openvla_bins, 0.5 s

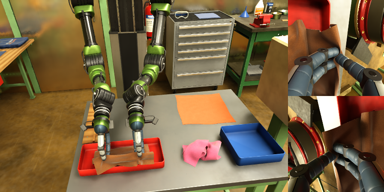R -151 227 806, 8 100 -5, 2 5 100, 0, tips 0 -7 144, 12 4 147, -12 5 147. L -18 215 813, 9 100 -3, 3 -4 -100, 0, tips 0 7 145, 12 -4 146, -12 -4 146. Base. Camera 1560, -4 -84 -54

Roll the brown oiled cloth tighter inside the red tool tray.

128 134 123 137 126 130 0 128 128 128 128 128 128 128 128 128 128 134 124 136 126 128 0 128 128 128 128 128 128 128 128 128 128 128 128
